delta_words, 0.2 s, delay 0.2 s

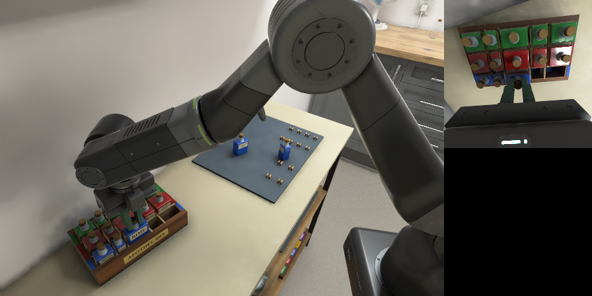R -178 534 419, 1 100 0, 71 0 70, 15. Base. Camera 638, 2 61 79, 100 -4 0

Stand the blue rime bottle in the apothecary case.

R down 16 tipaway 0 open 11 B500500500
